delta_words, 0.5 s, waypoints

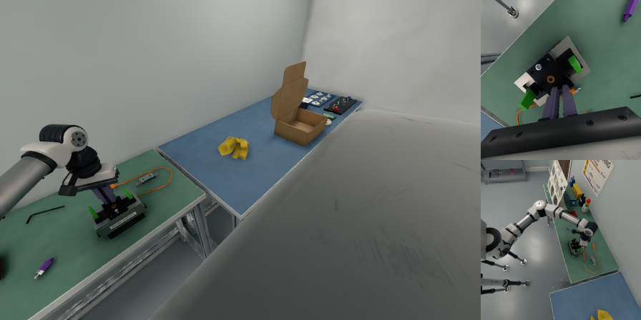R -414 454 359, 0 100 0, -93 0 -37, 9. Base. Camera 539, 0 64 77, 100 0 0

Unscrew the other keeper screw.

R ccw 58 close 8 B500500500
